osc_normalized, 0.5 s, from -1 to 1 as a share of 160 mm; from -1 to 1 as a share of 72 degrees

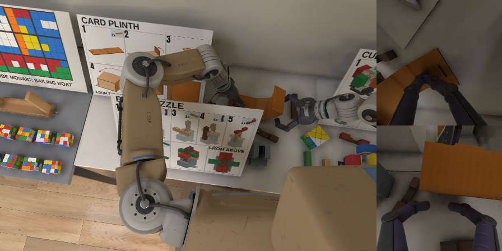R 435 -26 840, 1 68 -73, 100 7 7, 32, tips 0 -25 130, 0 24 131. L 459 123 814, 8 -45 -89, 48 80 -36, 0, tips 0 -25 137, 0 -31 157. Base. Camera 52 216 1691, 29 6 -95, 25 -97 1

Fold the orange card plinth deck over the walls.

[-0.075, -0.178, 0.062, 0.021, -0.091, 0.096, 0.49, 0.000, 0.000, 0.000, 0.000, 0.000, 0.000, 0.000, -0.003, 0.002, 0.000, 0.000, 0.000, 1.00, 0.000, 0.003, -0.001, 0.000, -0.005, 0.008, 0.000, 0.000, 0.000]
